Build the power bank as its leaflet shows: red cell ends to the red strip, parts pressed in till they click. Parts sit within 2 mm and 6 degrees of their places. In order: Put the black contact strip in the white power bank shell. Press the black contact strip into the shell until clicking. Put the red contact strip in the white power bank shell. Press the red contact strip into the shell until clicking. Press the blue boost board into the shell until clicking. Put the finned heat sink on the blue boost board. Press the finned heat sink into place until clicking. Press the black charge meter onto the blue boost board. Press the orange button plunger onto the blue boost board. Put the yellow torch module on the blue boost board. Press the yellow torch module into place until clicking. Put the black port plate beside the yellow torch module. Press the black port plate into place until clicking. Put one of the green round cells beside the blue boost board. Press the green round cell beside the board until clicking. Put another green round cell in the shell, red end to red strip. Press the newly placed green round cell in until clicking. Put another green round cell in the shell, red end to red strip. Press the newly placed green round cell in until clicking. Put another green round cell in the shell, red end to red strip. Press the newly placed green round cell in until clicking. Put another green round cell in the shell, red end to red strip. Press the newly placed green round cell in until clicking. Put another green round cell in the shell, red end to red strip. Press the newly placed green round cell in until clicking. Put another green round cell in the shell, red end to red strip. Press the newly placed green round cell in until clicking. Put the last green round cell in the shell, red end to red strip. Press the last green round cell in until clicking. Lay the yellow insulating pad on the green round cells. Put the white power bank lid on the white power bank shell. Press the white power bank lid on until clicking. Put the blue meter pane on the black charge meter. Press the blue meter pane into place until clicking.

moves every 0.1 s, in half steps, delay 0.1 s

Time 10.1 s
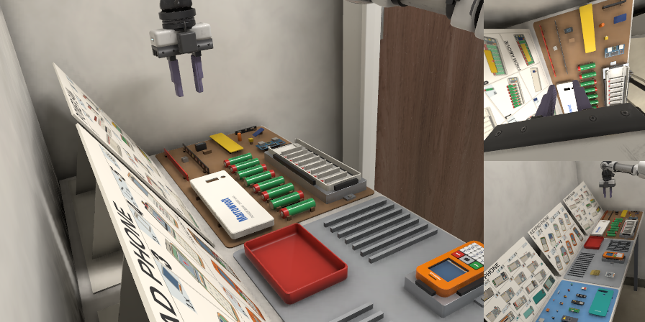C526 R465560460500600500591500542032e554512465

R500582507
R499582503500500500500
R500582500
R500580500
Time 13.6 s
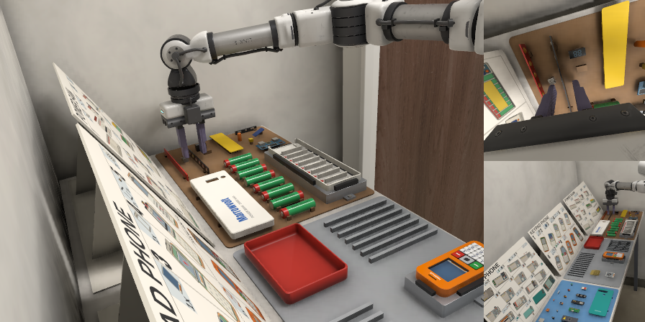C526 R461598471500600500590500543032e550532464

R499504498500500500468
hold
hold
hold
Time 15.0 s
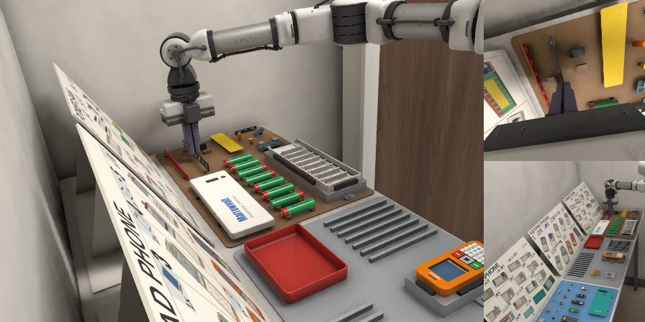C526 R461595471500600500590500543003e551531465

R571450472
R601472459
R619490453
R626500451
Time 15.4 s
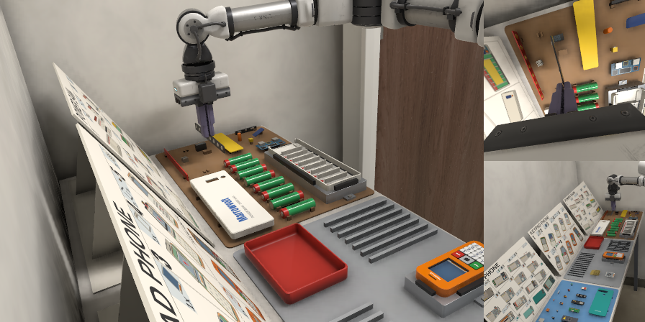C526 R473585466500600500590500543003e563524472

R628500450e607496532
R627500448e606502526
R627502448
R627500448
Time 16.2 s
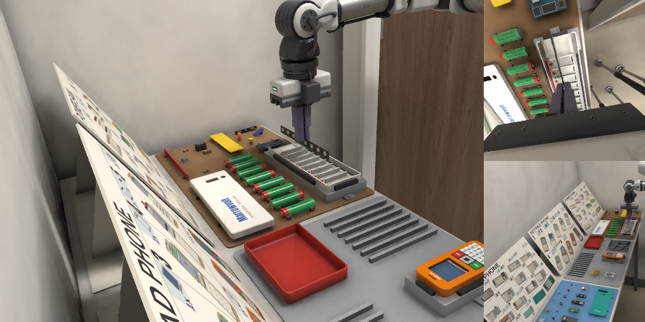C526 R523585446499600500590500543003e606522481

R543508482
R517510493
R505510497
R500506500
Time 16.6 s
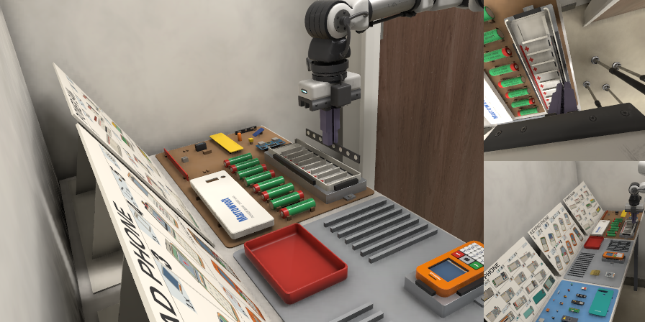C526 R533586442500600500590500543003e615522480

hold
hold
R500500500
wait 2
R498504504
R496512505502500499500
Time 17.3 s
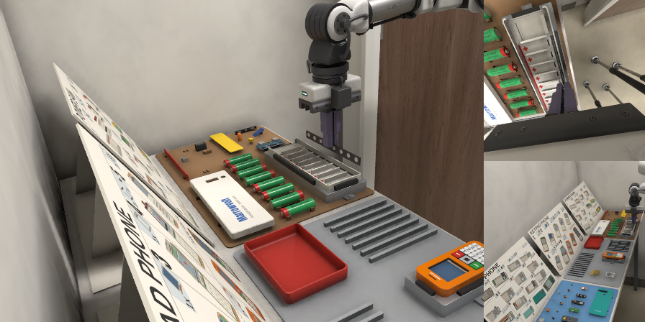C526 R533587442500600500590500543003e615523480

R496524505
R498530501
R500526500
R500516500500500500511
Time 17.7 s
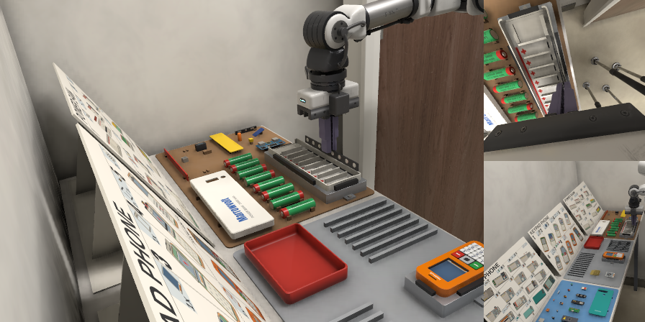C526 R533591443501600501590499543003e614524480

R500508500
hold
hold
hold
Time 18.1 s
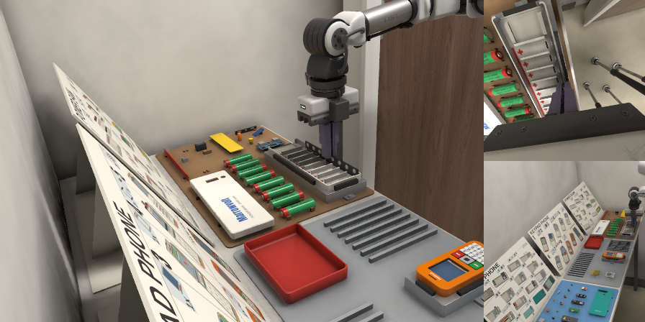C526 R533593443501600501590499543009e613525480

hold
hold
R500494500
R500488500500500500487
hold
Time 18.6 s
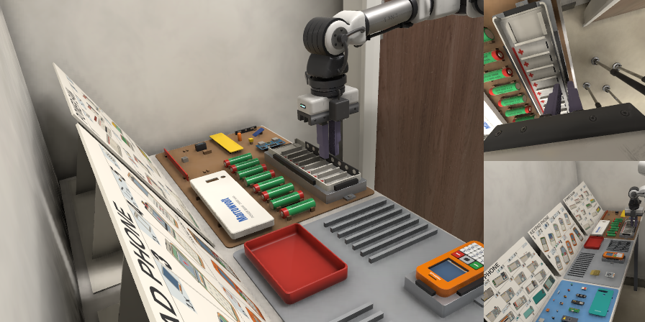C526 R533592443501600501590499543014e613525480

R502496499
hold
hold
hold
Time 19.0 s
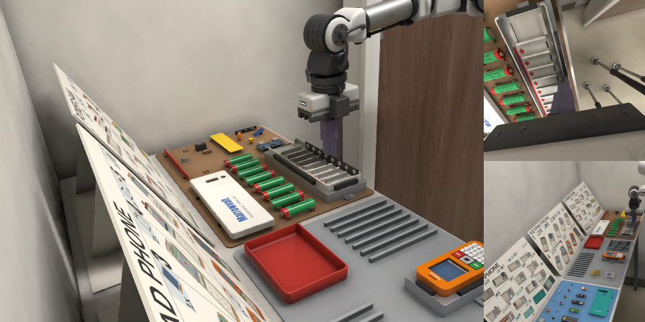C526 R533591442501600501590499543000e614524480

hold
R498504501
R498508501
R500512500
R502516499
R502524499
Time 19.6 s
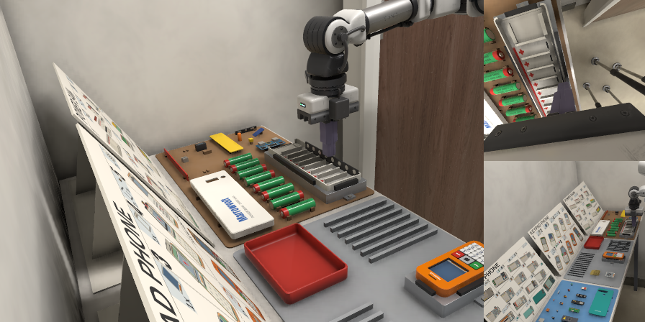C526 R533592443501600501590499543000e613525480

R502532499
hold
hold
hold
R502522499
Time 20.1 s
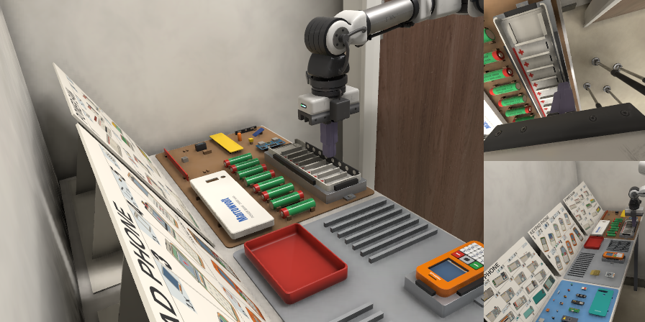C526 R533593443500600501590499543000e613525480

R500510500499500498532
R497490499
R489470502
R465464507
R437474512e442496504
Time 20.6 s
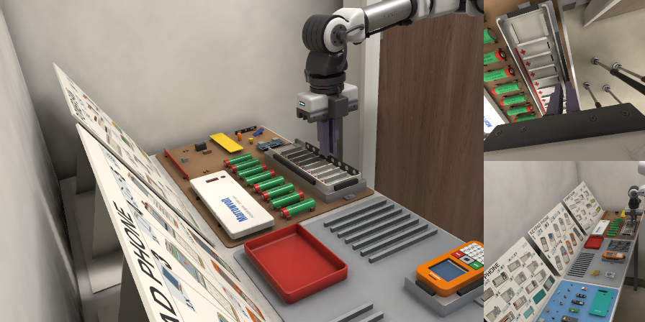C526 R532590443501600501590499543015e613524480

R404490515
R384498520
R373500522
R371502521
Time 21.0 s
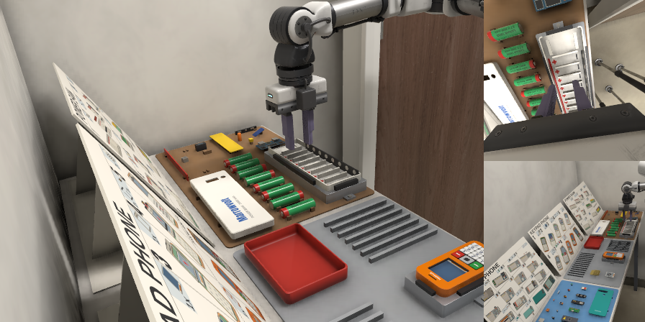C526 R515587446501600500590499543032e597523481

R369502522
R369502522
R370500524
R370500524
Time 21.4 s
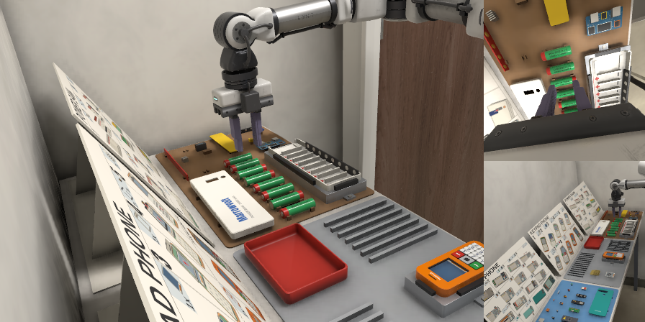C526 R489587450502600500590499543032e574524476

R372500523
R380504520
R403512516
R431520513
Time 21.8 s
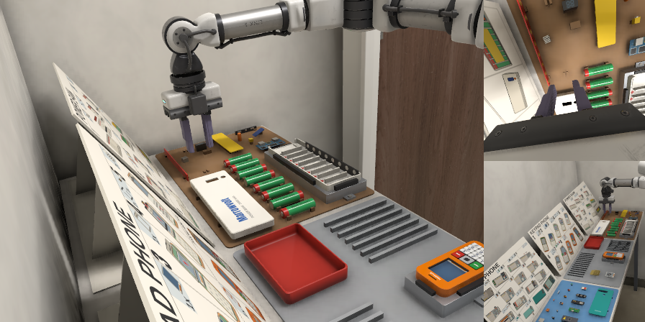C526 R464587454502600500590498543032e552526466

R461522509
R482520506
hold
hold
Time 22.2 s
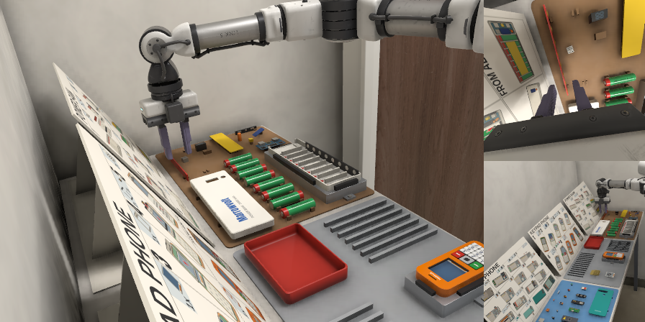C526 R454591456501600500590499543032e544528459

R500500500
hold
hold
R497500507
R493500516
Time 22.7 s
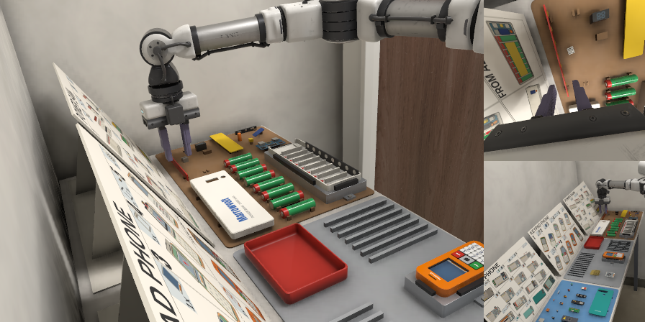C526 R454592456501600500590499543032e544528459

R486502531501500502500
R479508543
R480524544
R483538534
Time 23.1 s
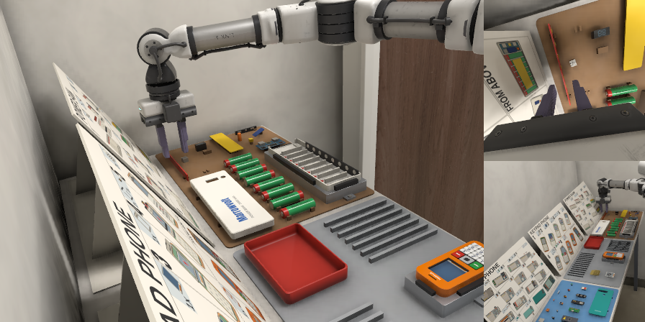C526 R451593462500600501590499543032e542529458

R491536520
R495526508
R499512503501502502500
R500504500501502502468
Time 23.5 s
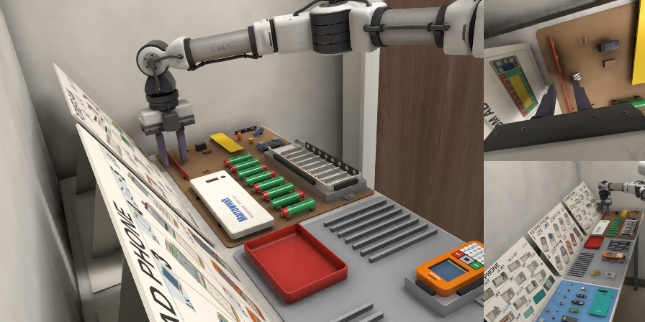C526 R450599466500600501590499543032e539533455

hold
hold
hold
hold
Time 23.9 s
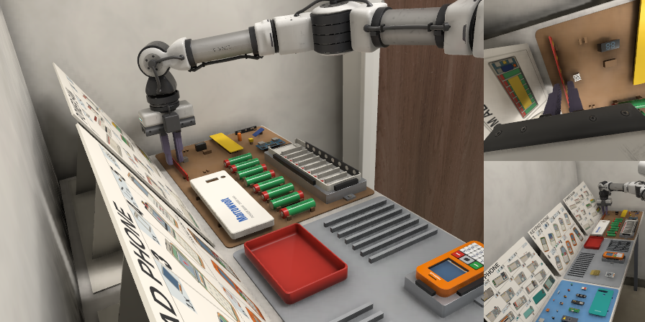C526 R450599466500600501591500542007e539533455

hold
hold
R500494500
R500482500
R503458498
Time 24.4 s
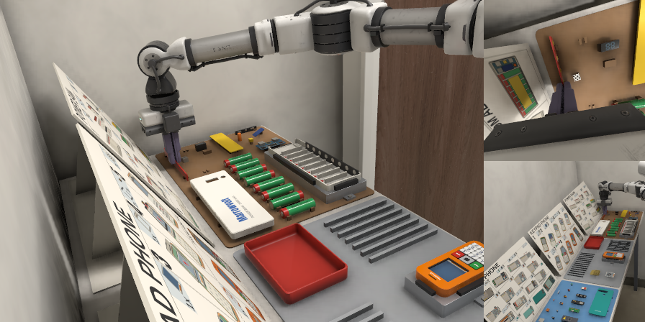C526 R450599466500600501591500542003e539533455

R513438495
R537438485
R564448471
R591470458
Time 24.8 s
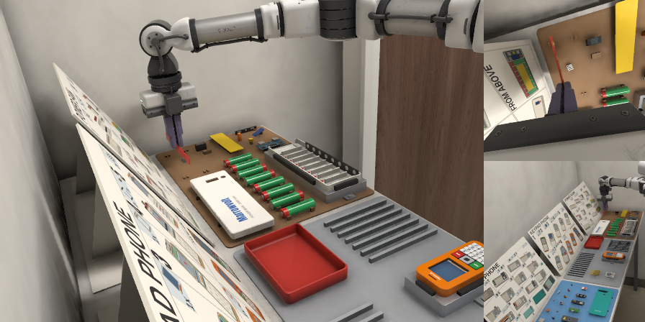C526 R454588464499600501591500542004e543527459

R609486449e598490563
R619500446496498498500
R621500445
R622500446
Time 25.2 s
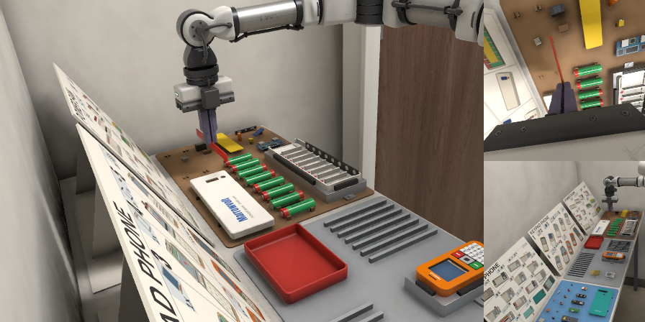C526 R475585454499600501590500543003e562524471

R621500445
R621500445
R619500446
R609500449
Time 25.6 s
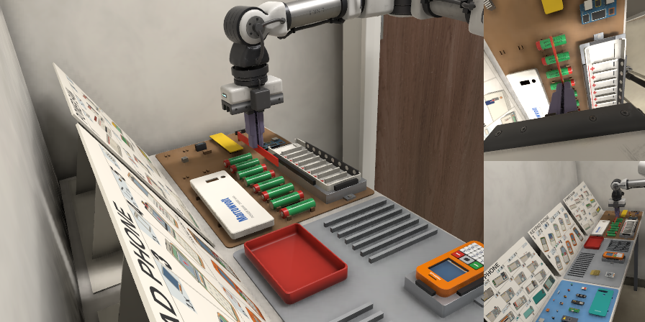C526 R499585443499600501590500543003e580522478

R595502456
R564506471
R536510483
R515510494
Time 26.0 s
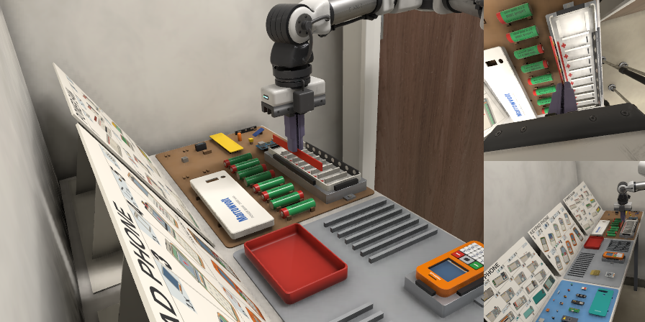C526 R516585436499600501590500543003e594521480

R505510497
hold
hold
hold
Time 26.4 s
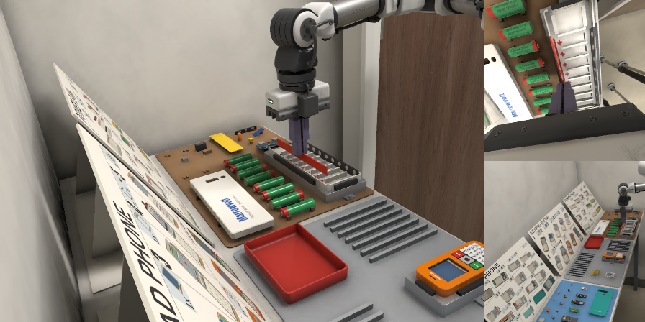C526 R517587435500600500590500543003e595522480

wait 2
R499506498
R498512497502500499500
R498524497e491516501
R500530500
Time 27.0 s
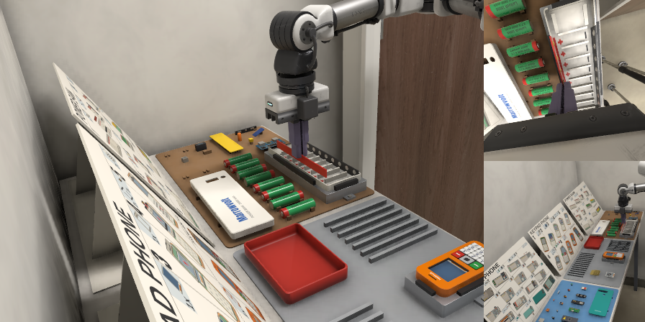C526 R517588435500600501590499543003e594522480

R501528502
R498518501500500500511
hold
hold
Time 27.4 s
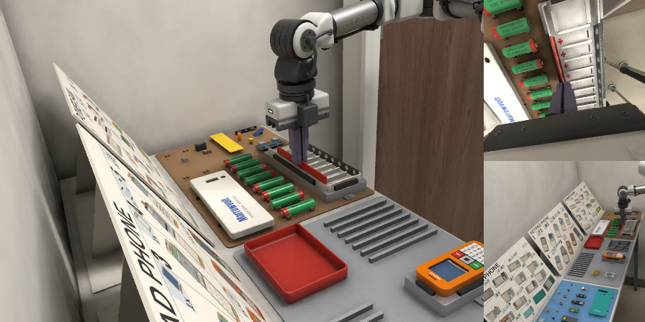C526 R517591435500600501590500543003e594525481

hold
hold
hold
hold
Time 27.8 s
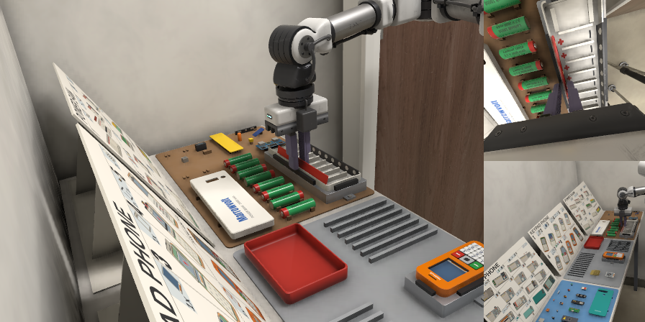C526 R516593435501600501590499543014e593526481

R500494500
R501488502500500500487
R503488501
hold
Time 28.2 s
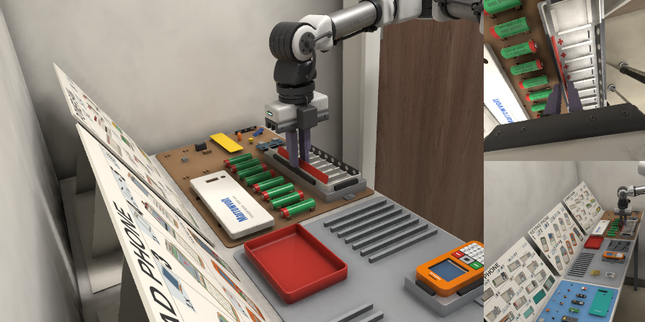C526 R517592435500600501590499543014e593525481

hold
hold
R498504501
R498508501
R500514500
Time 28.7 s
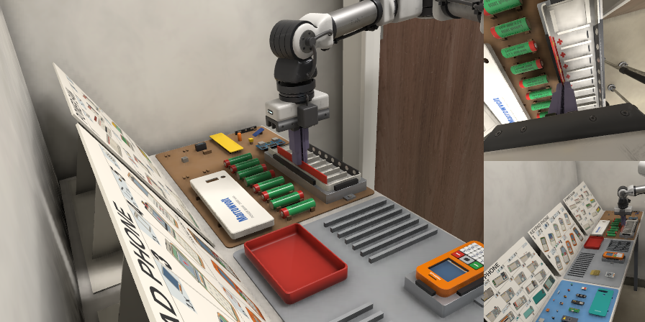C526 R517591435500600501590499543003e594525481

R499518498
R499520498
R500520500
R500522500
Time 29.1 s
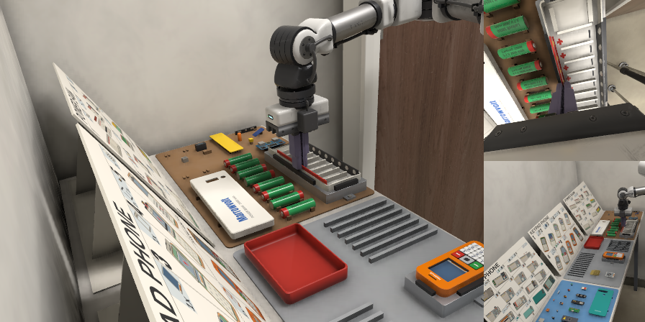C526 R517594435500600501590499543003e593526481

hold
hold
R500512500
R500502500499500498511
R500500500
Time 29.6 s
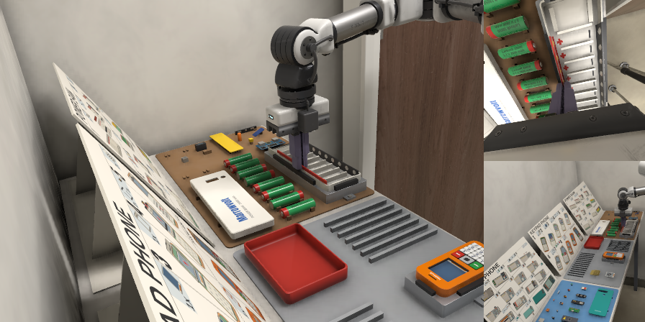C526 R517594435500600501590500543003e593526481

hold
hold
R500500500
R503490501
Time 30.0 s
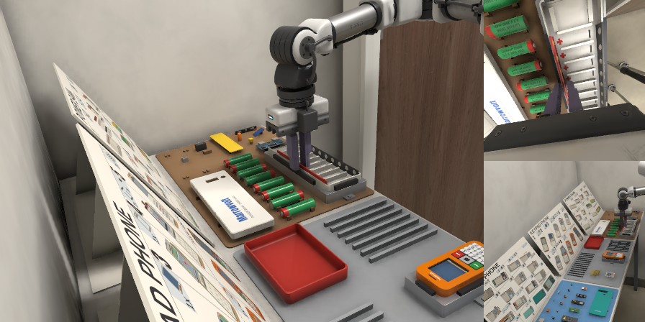C526 R517594435501600500590499543014e593526481

R504482502500500500487
R504486502
hold
R500500500
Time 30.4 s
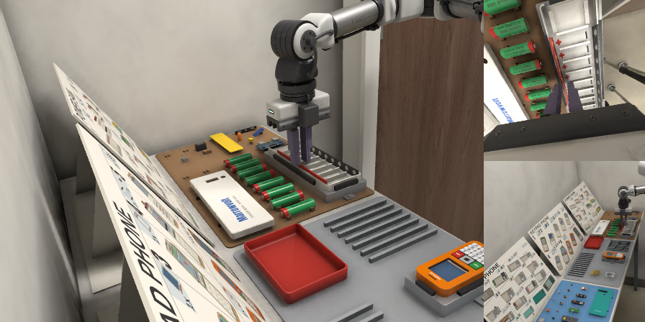C526 R517591435500600500590499543014e594524481

hold
hold
hold
R500504500
R500508500
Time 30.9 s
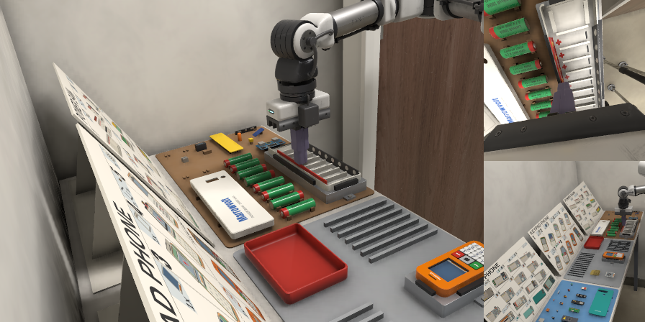C526 R517591435501600500590499543000e594524481

R500514500
R500516500
R500524500
R500532500
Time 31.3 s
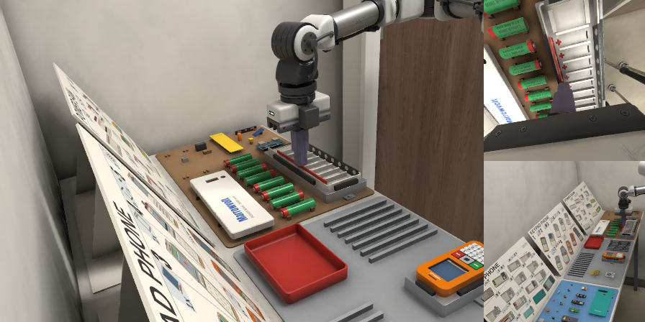C526 R517592435500600501590500543000e594525481

R500532500
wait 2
R500522500
R500512500499502498524
R499490503499504498500
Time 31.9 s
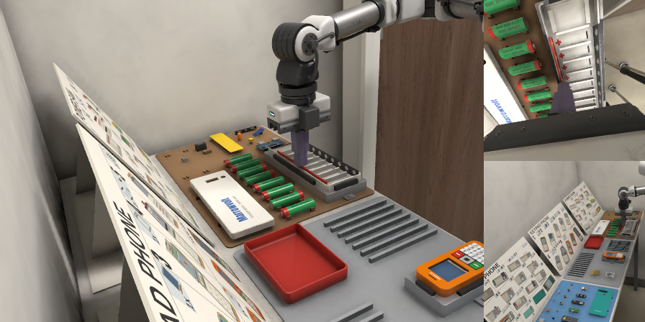C526 R517593435500600501590500543000e594525481

R496470509500510500500
R489464532500530500500
R483476557500554500500e509494499
R471492585500582500500
